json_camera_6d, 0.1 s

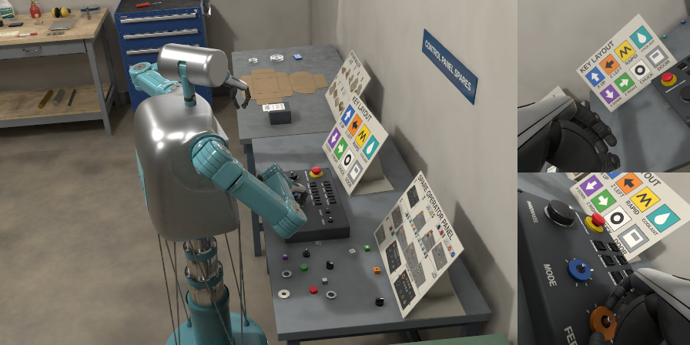R 141 134 2144, 6 85 53, 82 -34 45, 20, tips 16 22 107, 17 70 107, 6 44 65. L -75 -279 2330, 6 84 53, -95 22 -24, 8, tips 15 -35 125, 24 -58 125, 6 -59 126. Base. Camera 1304, -6 -85 -53
{"right": {"position": [0.141, 0.134, 2.144], "rotation": [-0.563, -0.409, 0.718, 0.824, -0.338, 0.454], "gripper": 0.020, "thumb": [0.016, 0.022, 0.107], "index": [0.017, 0.070, 0.107], "middle": [0.006, 0.044, 0.065]}, "left": {"position": [-0.075, -0.279, 2.330], "rotation": [0.320, 0.488, -0.812, -0.945, 0.220, -0.241], "gripper": 0.008, "thumb": [0.015, -0.035, 0.125], "index": [0.024, -0.058, 0.125], "middle": [0.006, -0.059, 0.126]}, "base": [0.000, 0.000, 0.000]}

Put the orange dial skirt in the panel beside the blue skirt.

{"right": {"position": [0.141, 0.136, 2.146], "rotation": [-0.563, -0.409, 0.719, 0.825, -0.338, 0.454], "gripper": 0.005, "thumb": [0.016, 0.025, 0.106], "index": [0.018, 0.066, 0.106], "middle": [0.006, 0.044, 0.065]}, "left": {"position": [-0.075, -0.279, 2.330], "rotation": [0.320, 0.488, -0.812, -0.945, 0.220, -0.240], "gripper": 0.009, "thumb": [0.015, -0.035, 0.124], "index": [0.024, -0.059, 0.126], "middle": [0.006, -0.059, 0.126]}, "base": [0.000, 0.000, 0.000]}
